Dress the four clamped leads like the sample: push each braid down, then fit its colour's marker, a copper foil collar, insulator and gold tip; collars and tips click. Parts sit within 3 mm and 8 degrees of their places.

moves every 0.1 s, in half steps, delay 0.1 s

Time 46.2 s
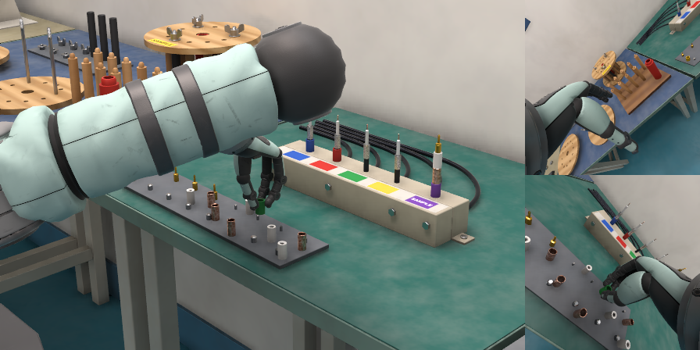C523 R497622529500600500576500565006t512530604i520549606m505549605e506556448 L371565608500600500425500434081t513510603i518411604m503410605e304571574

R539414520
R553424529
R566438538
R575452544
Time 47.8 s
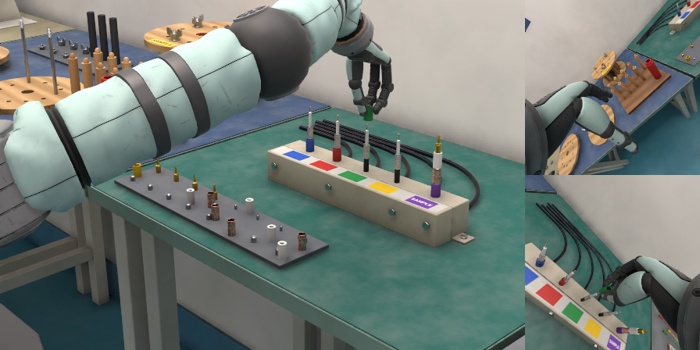C523 R537600554500600500576500565006t512530604i520549606m505549605e499556466 L371565608500600500425500434081t513510603i518411604m503410605e304571574

R498540498
R499550496
R499554496
R499556496
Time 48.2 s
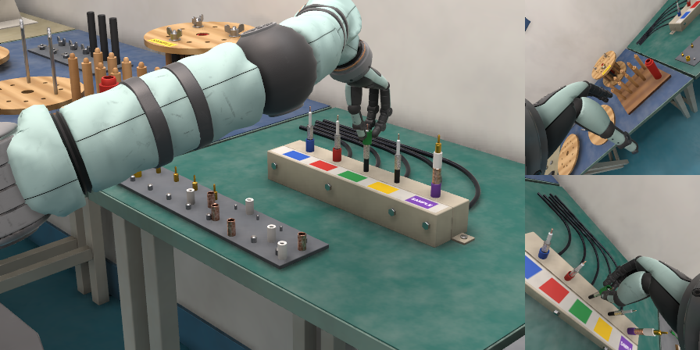C523 R536610554500600500576500565006t512530604i520549606m505549605e501560466 L371565608500600500425500434081t513510603i518411604m503410605e304571574

R498546498
R500532498
R499514496
hold
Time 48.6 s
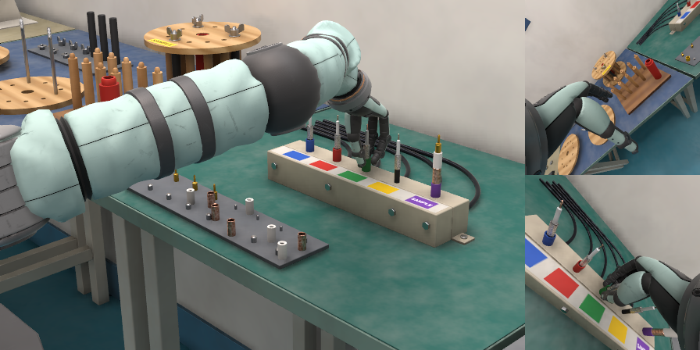C523 R536620554500600500576500565006t512530605i520548605m505549605e502565466 L371565608500600500425500434081t513510603i518411604m503410605e304571574

hold
hold
R500498498t502506499i499497499
Rt501502500i500499500m500499500
Rt500499500i500501500m500501500
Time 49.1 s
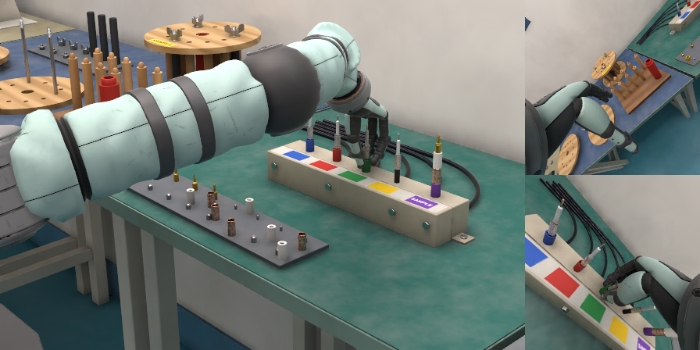C523 R536620554500600500576500565006t512530605i520548605m505549605e502566466 L371565608500600500425500434081t513510603i518411604m503410605e304571574

Rt500499500i500502500m500502500
Rt500498500i500502500m500502500
Rt500498500i500503500m500503500
Rt500495500i500505500m500505500
Rm500504500
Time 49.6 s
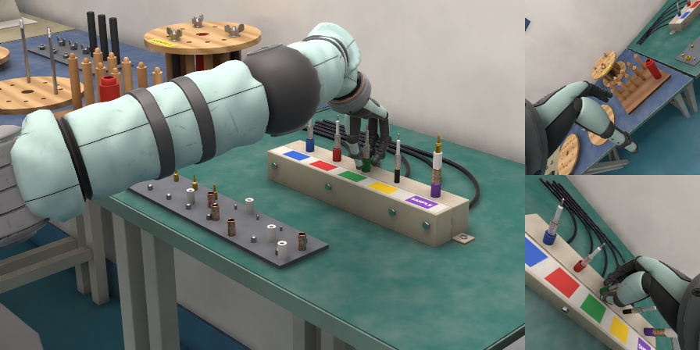C523 R536620554500600500576500565012t512527605i520551606m505552605e502566466 L371565608500600500425500434081t513510603i518411604m503410605e304571574

hold
hold
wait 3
R499496496
R499492496
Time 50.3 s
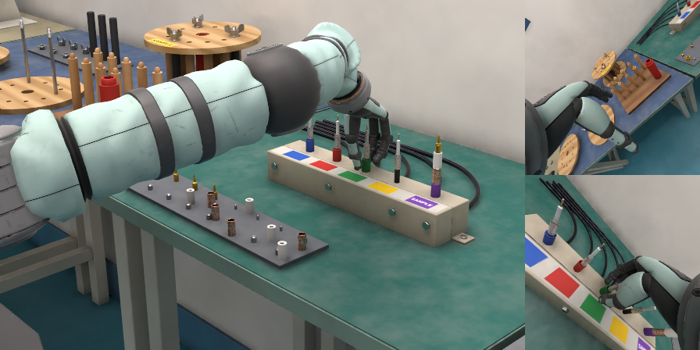C523 R536620554500600500576500565019t512523605i520555606m505555605e502566466 L371565608500600500425500434081t513510603i518411604m503410605e304571574

R501470496
R498448498
R498434498
R496426497500498500500
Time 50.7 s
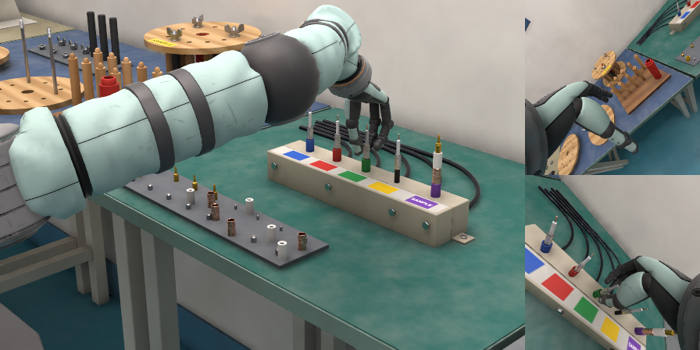C523 R536612554500600500576500565019t512523605i520555606m505555605e501563466 L371565608500600500425500434081t513510603i518411604m503410605e304571574

R486442499500494500500
R473466503500490500500
R449482512500482500500
R423488519500476500500
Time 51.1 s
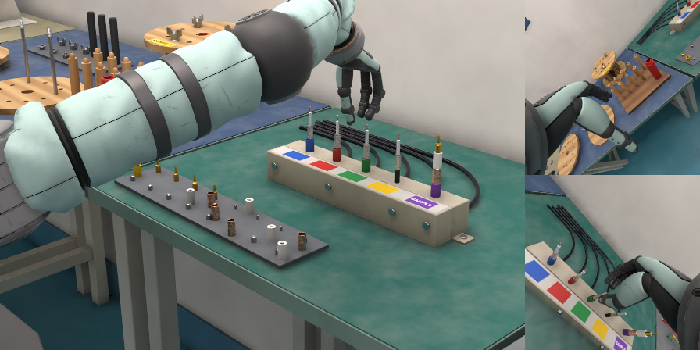C523 R532602555500600500572500570019t512523605i520555606m505555605e500557465 L371565608500600500425500434081t513510603i518411604m503410605e304571574

R408494522500470500500
R404500524500468500500e496504511
R401504525500468500500e495512515
R401508525500468502500e491512523
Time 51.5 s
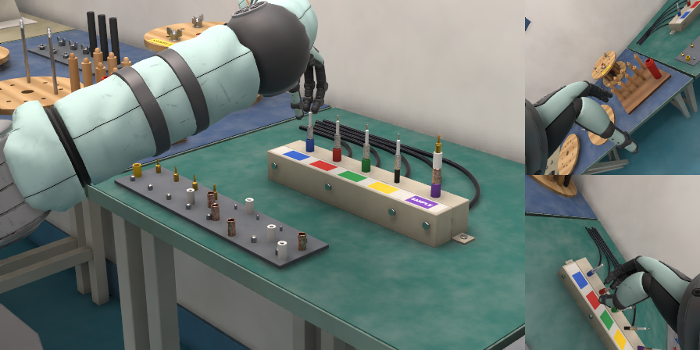C523 R511602561501600500554500584019t512523605i520555606m505555605e499555466 L371565608500600500425500434081t513510603i518411604m503410605e304571574

R403510525500468502500e487508526
R401512525502468502500
R402514523502468502500
R404516524500468500500
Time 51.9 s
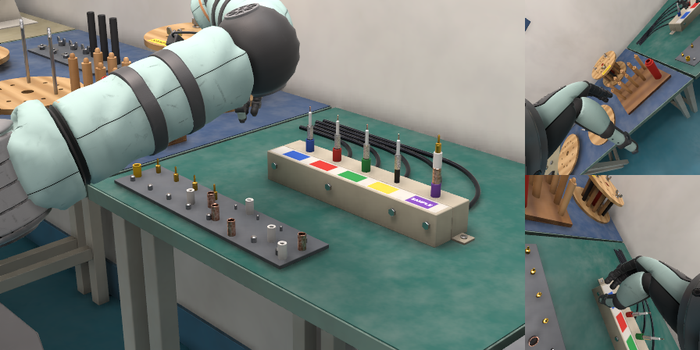C523 R489605568500600500531500595019t512523605i520555606m505555605e496556471 L371565608500600500425500434081t513510603i518411604m503410605e303571574

R405518526500468500500
R405522524500468500500
R407528524502468500500
R410532523502470502500
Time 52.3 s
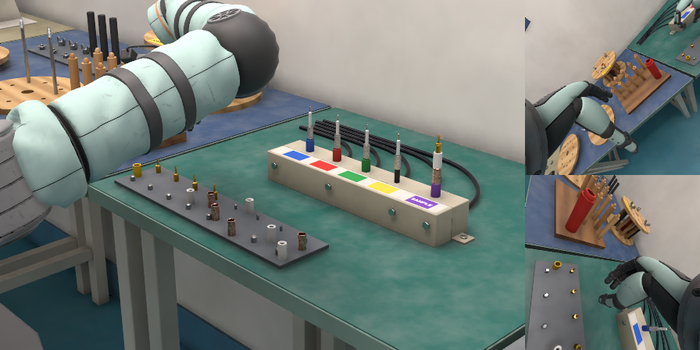C523 R468610574501600500507500600019t512523605i520555606m505555605e491559479 L371565608500600500425500434081t513510603i518411604m503410605e304571574

R414540522500476502500
R423544519500482500500
R445540511502490500500
R468532506
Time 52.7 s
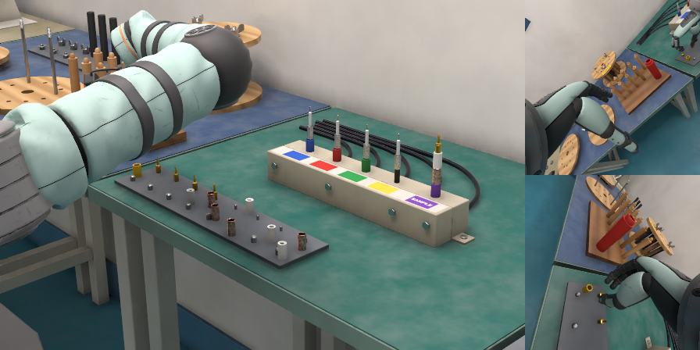C523 R450620579500600500490500599019t512523605i520555606m505555605e484565489 L371565608500600500425500434081t513510603i518411604m503410605e304571574

R486518499
hold
hold
hold
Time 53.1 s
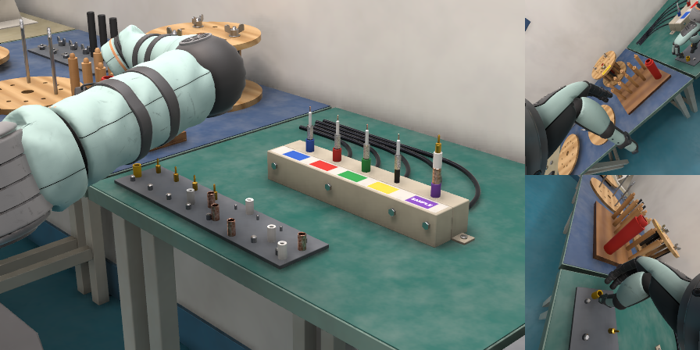C523 R447623580500600500489500599019t512523605i520555606m505555605e482568491 L371565608500600500425500434081t513510603i518411604m503410605e304571574

R500496498
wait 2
R501512496
R499526496
R499526496
